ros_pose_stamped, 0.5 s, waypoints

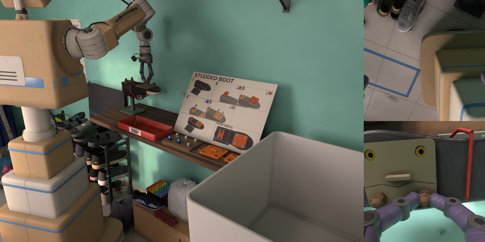R 485 -298 941, 0 0 -100, 53 85 0, 8, tips 0 -12 145, 0 12 146. L 272 218 727, 0 0 -100, 0 -100 0, 126, tips 0 75 146, 0 -74 147. Base. Camera -911 -860 1269, 91 24 -35, 26 -97 0
right_pose: {position: {x: 0.4853, y: -0.2978, z: 0.9414}, orientation: {x: 0.273, y: 0.962, z: 0.000, w: 0.000}}
right_gripper: {position: 0.0076}
right_thumb: {thumb_x: 0.0000, thumb_y: -0.0123, thumb_z: 0.1454}
right_index: {index_x: 0.0000, index_y: 0.0119, index_z: 0.1461}
left_pose: {position: {x: 0.2723, y: 0.2185, z: 0.7268}, orientation: {x: -1.000, y: 0.000, z: 0.001, w: 0.000}}
left_gripper: {position: 0.1261}
left_thumb: {thumb_x: 0.0000, thumb_y: 0.0746, thumb_z: 0.1460}
left_index: {index_x: 0.0000, index_y: -0.0741, index_z: 0.1465}
base: {forward: 0.0000, left: 0.0000, turn_left: 0.000}

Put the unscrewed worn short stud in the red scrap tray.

right_pose: {position: {x: 0.4856, y: -0.2980, z: 0.9418}, orientation: {x: -0.296, y: 0.955, z: 0.001, w: -0.001}}
right_gripper: {position: 0.0000}
right_thumb: {thumb_x: 0.0000, thumb_y: 0.0058, thumb_z: 0.1363}
right_index: {index_x: 0.0000, index_y: -0.0153, index_z: 0.1312}
left_pose: {position: {x: 0.2722, y: 0.2184, z: 0.7266}, orientation: {x: -1.000, y: 0.000, z: 0.001, w: 0.000}}
